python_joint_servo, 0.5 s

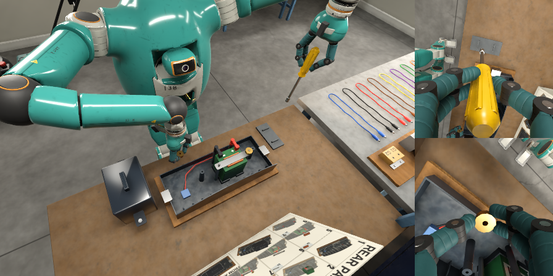R joints 99 55 -93 120 94 -70 -50, 363 -112 106, -2 2 -100, -68 73 3, 16, tips 0 -18 145, 12 14 147, -12 17 147. L joints 109 87 -72 103 -64 106 54, 390 318 364, 0 0 -100, 99 16 0, 13, tips 0 16 145, 12 -12 145, -12 -16 146. Torso joints 486. Base. Camera 704 -227 742, -46 31 -83, 47 88 6
right.servo_j([1.720, 0.967, -1.616, 2.087, 1.632, -1.220, -0.876])
right.gripper.move(0.016)
right.move_thumb(0.000, -0.018, 0.145)
right.move_index(0.012, 0.014, 0.147)
right.move_middle(-0.012, 0.017, 0.147)
left.servo_j([1.905, 1.510, -1.261, 1.799, -1.122, 1.846, 0.943])
left.gripper.move(0.013)
left.move_thumb(0.000, 0.016, 0.145)
left.move_index(0.012, -0.012, 0.145)
left.move_middle(-0.012, -0.016, 0.146)
torso.move(0.486)
base.move(0.000, 0.000, 0.000)

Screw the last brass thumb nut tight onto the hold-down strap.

right.servo_j([1.812, 0.816, -1.500, 1.788, 1.801, -1.402, -1.985])
right.gripper.move(0.001)
right.move_thumb(0.000, -0.013, 0.143)
right.move_index(0.012, 0.009, 0.145)
right.move_middle(-0.012, 0.011, 0.145)
left.gripper.move(0.000)
left.move_thumb(0.000, -0.005, 0.135)
left.move_index(0.012, -0.002, 0.141)
left.move_middle(-0.012, 0.004, 0.137)
